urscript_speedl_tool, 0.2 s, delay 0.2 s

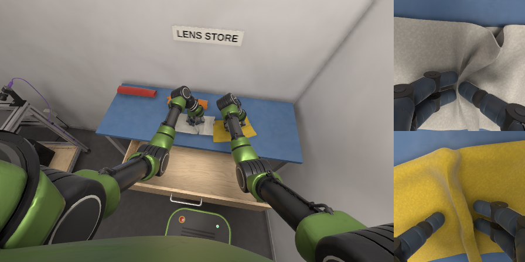R 206 808 502, -1 100 0, -100 -1 -6, 32, tips 0 -26 146, 12 24 147, -12 24 147. L -9 813 538, -2 100 0, 99 2 -16, 0, tips 0 7 142, 12 -10 145, -12 -9 145. Base. Camera 1670, 0 86 51, 100 0 0

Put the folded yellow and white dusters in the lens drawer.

speedl(in_tool([0.003, -0.010, -0.004, 0.00, 0.00, 0.00]), a=5) # right
rq_move(165) # right
set_thumb([0.000, -0.008, 0.000]) # right
set_index([0.000, 0.000, 0.000]) # right
set_middle([0.000, 0.000, 0.000]) # right
speedl(in_tool([0.000, 0.000, 0.000, 0.00, 0.00, 0.00]), a=5) # left
rq_move(255) # left
set_thumb([0.000, 0.000, 0.000]) # left
set_index([0.000, 0.000, 0.000]) # left
set_middle([0.000, 0.000, 0.000]) # left
set_base([0.000, 0.000, 0.00])
